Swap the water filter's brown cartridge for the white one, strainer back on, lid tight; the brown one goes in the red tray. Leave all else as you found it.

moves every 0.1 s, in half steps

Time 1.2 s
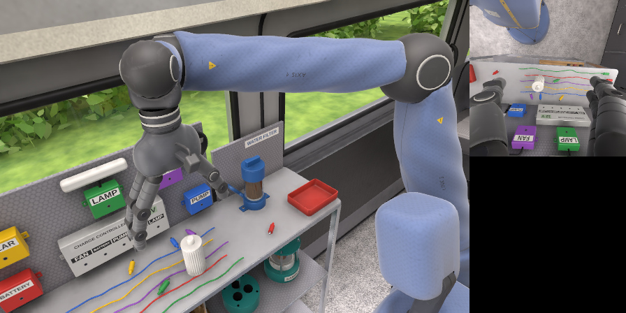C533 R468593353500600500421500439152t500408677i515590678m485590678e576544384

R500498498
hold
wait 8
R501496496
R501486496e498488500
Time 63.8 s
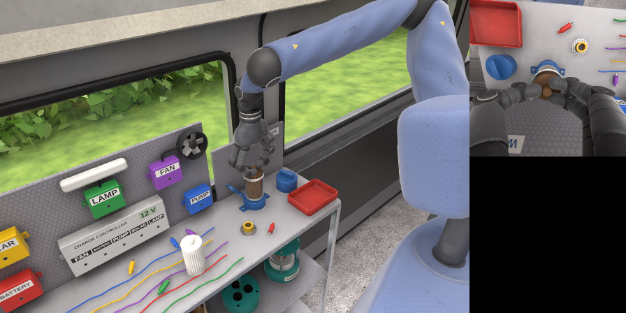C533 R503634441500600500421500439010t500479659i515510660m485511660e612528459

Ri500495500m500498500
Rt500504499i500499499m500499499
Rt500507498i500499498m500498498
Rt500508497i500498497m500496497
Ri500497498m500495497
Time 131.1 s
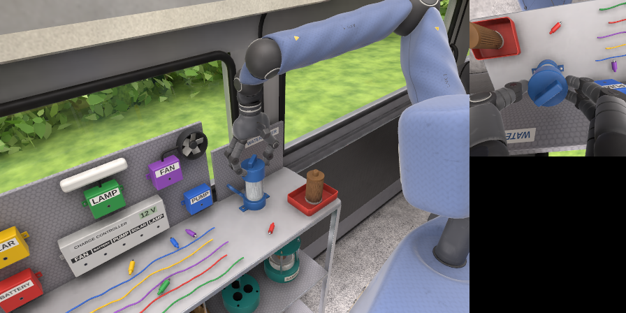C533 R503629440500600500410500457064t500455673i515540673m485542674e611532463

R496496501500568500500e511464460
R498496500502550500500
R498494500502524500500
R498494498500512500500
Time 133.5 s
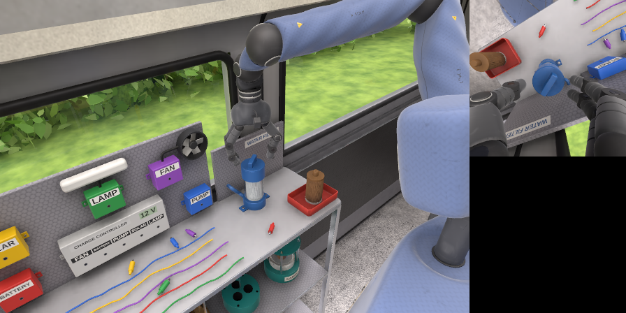C533 R504617439500600500401500487081t500447677i515551678m485551678e614523454

R534420451e545448430
R545442436e552460441
R542460443e543478465
R530476460e529492485
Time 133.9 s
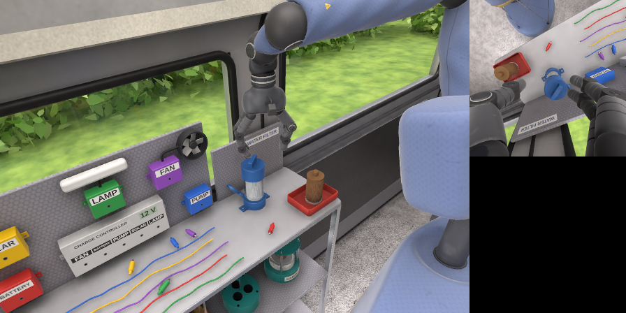C533 R512606428499600501401499487081t500447677i515551678m485551678e624515442

R514488478
hold
hold
hold
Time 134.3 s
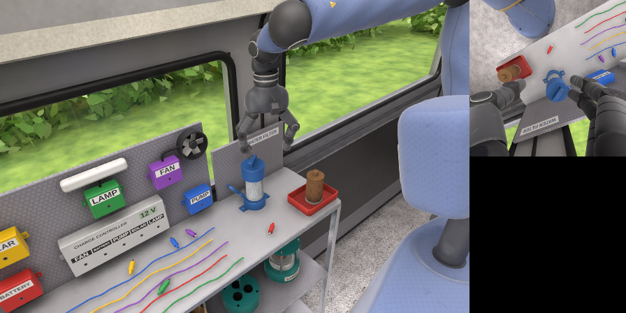C533 R513605427500600500401500487081t500447677i515551678m485551678e626514441

hold
hold
hold
hold
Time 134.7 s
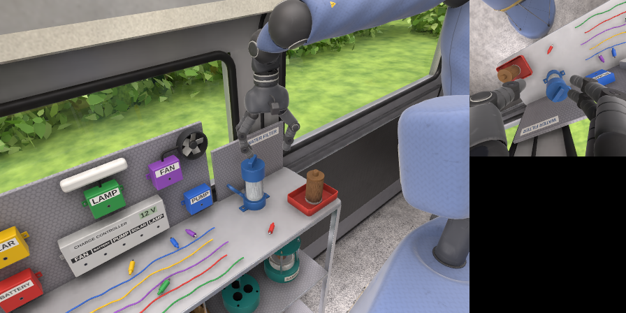C533 R513605427500600500401500487081t500447677i515551678m485551678e626514441

hold
hold
hold
hold
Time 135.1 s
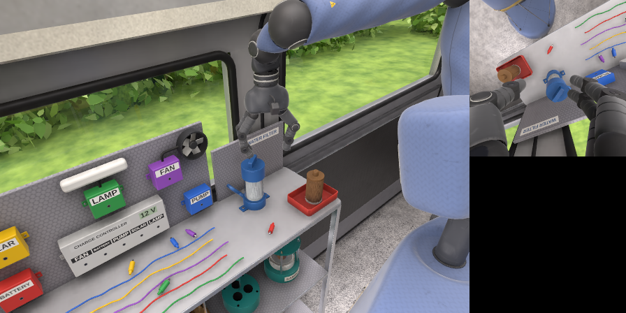C533 R513605427500600500401500487081t500447677i515551678m485551678e626514441

done
